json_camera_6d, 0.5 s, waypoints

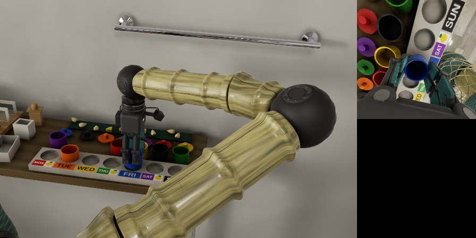R -132 100 1136, -5 87 49, -14 48 -87, 50. Camera 714, 5 -87 -49
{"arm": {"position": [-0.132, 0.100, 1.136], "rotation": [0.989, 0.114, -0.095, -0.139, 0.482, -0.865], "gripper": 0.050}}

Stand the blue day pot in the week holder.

{"arm": {"position": [-0.134, 0.107, 1.139], "rotation": [0.989, 0.113, -0.096, -0.139, 0.481, -0.866], "gripper": 0.047}}
